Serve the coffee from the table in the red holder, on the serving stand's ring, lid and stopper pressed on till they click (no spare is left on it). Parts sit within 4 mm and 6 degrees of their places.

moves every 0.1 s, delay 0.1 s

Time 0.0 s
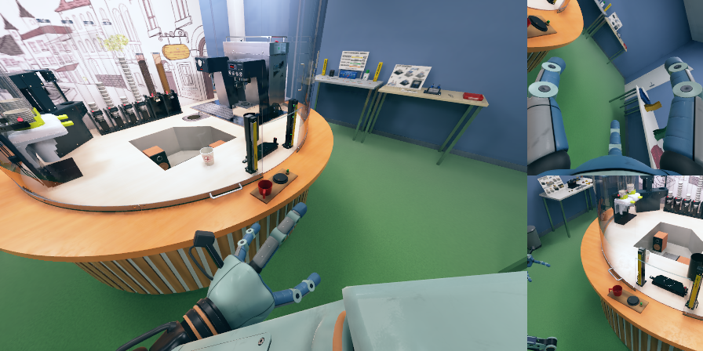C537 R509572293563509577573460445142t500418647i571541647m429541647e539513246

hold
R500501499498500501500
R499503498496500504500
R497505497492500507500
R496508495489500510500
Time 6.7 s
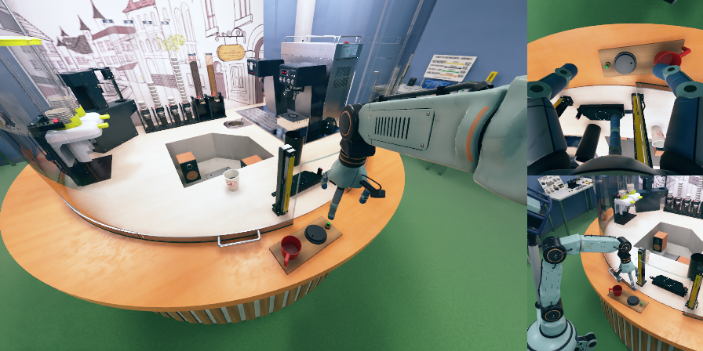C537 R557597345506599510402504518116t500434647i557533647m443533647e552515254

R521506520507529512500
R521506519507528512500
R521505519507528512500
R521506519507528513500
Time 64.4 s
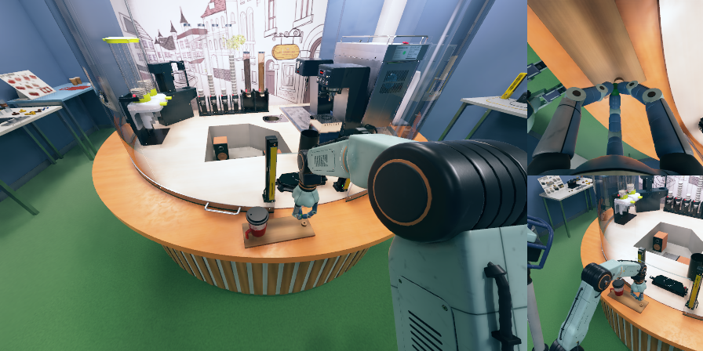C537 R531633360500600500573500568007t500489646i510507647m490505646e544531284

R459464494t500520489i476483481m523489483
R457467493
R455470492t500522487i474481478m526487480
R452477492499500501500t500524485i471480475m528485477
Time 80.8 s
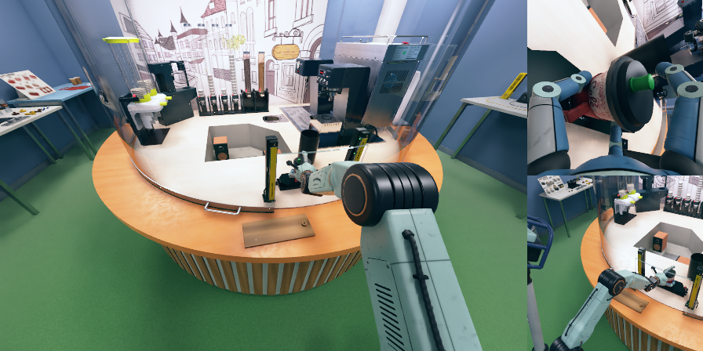C537 R543627428502535594589456514090t500455647i560535646m463523647e547550302

R500500499497500501500
R500500501496500501500
R500500503495500500500
R500500503495500500500
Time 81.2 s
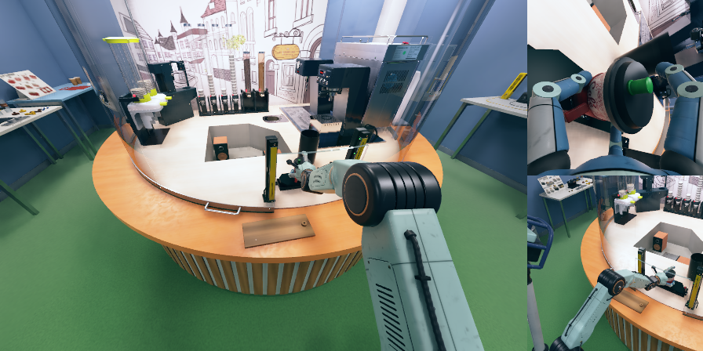C537 R543628428502540592589457517090t500455647i560535646m463523647e547550302

R500501503496499500500
R500501502
R500502501499500500500
hold
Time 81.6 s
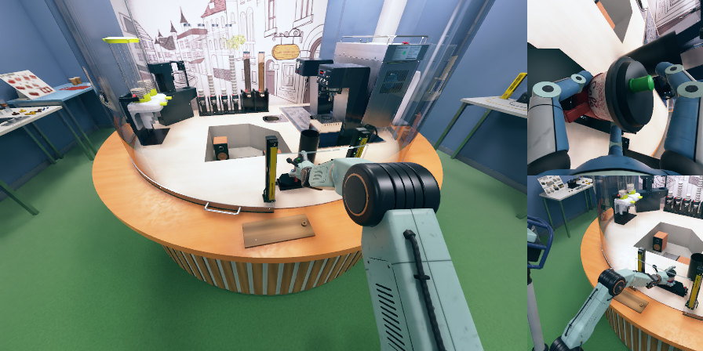C537 R543628429501544590589458519090t500455647i560535646m463523647e547550302

hold
hold
Rt500499500m501499500
Rt500499500m500500501
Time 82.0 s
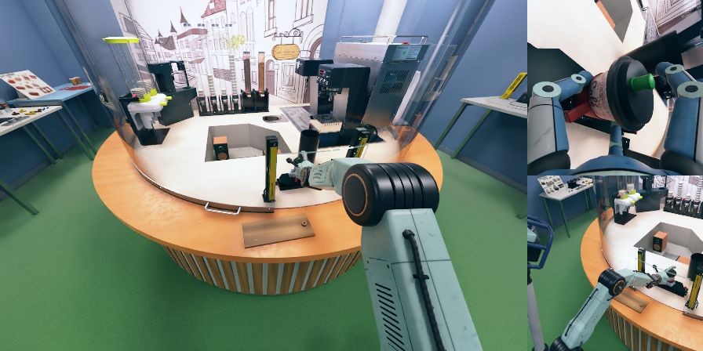C537 R543628429501544590589458519090t500454647i560535646m463524647e547550302

Rt500498500i502501500m498501500
R500500499t500497500i504502500m497501500
R500499497t500484500i509505500m486507499
R500496493t500476499i509505500m474513498
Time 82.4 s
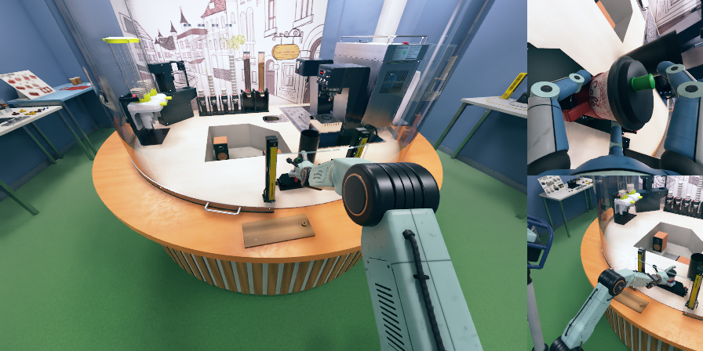C537 R543628429501544590589458519101t500449647i565537646m458526647e547550302

R500493487t500481499m479510499
R499490482m489505499
R499487477t500498500i498499500m498500500
R499486473i495497500
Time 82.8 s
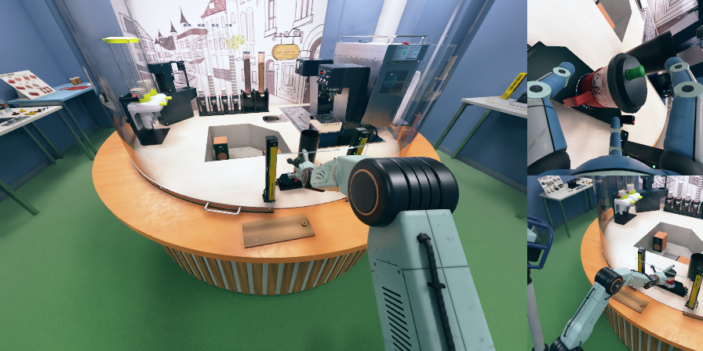C537 R543624421501544590589458519132t500430646i571541646m439536646e548543297

R499484466i493496500
R498482461i492495500
R498481459
R499482461i497498500
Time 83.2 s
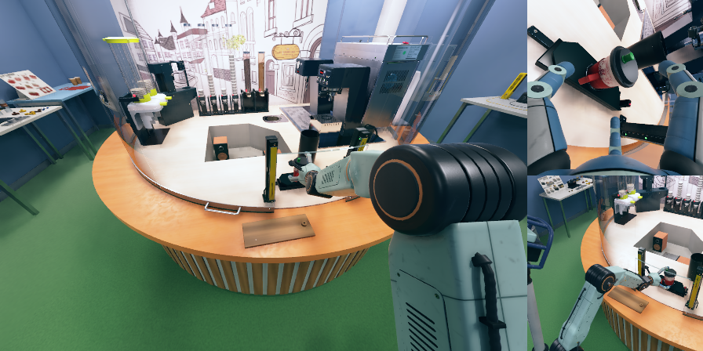C537 R542616405501543590589458519125t500430647i561535647m439535646e548531284

R499487470
R499491481
R500496491
hold
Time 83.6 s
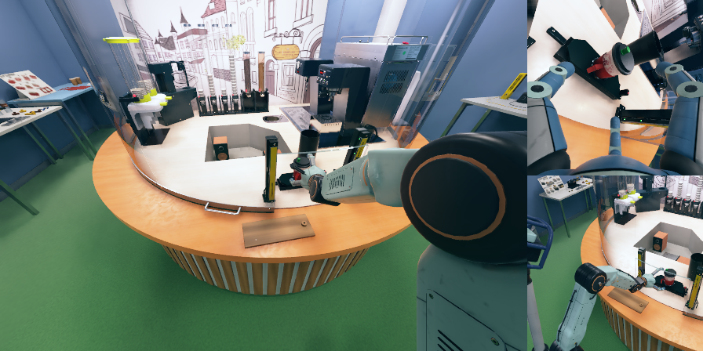C537 R542612396501544590589458519124t500430647i561535647m439535646e548525276

hold
hold
hold
hold
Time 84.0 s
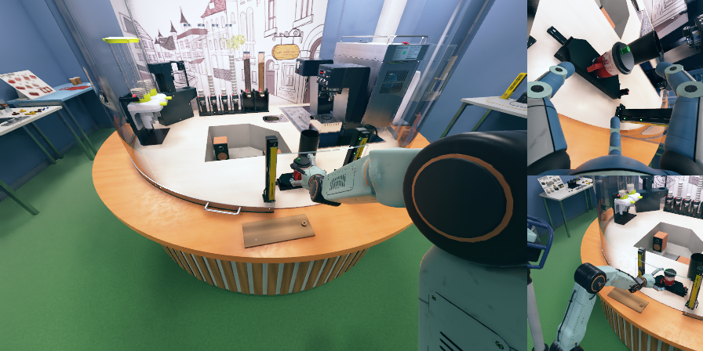C537 R542612395501544590589458519124t500430647i561535647m439535646e548525276

hold
hold
hold
hold
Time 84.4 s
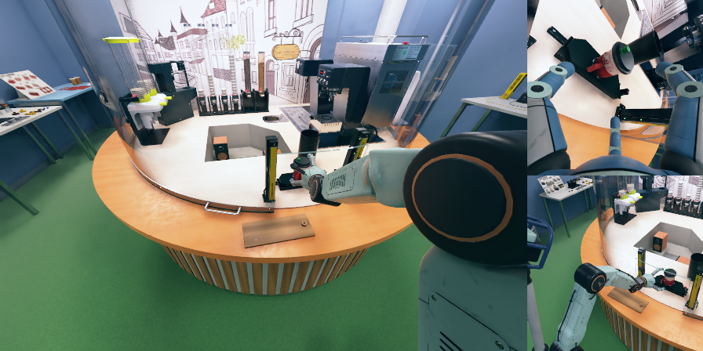C537 R542612396501544590589458519124t500430647i561535647m439535646e548525276

hold
hold
hold
hold
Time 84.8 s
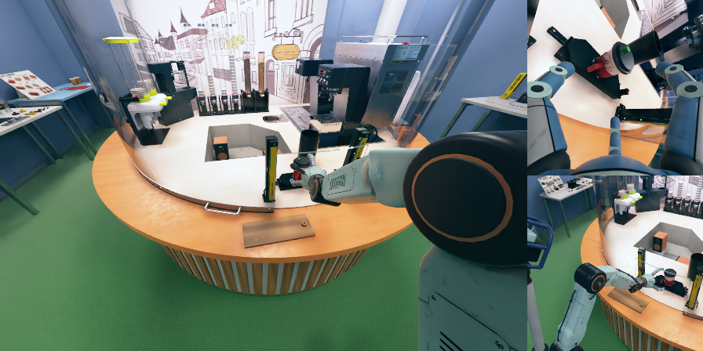C537 R542612396501544590589458519124t500430647i561535647m439535646e548525276

hold
hold
hold
hold
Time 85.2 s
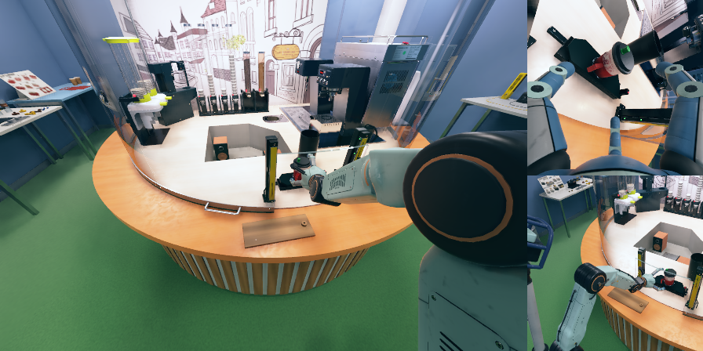C537 R542612396501544590589458519124t500430647i561535647m439535646e548525276

done
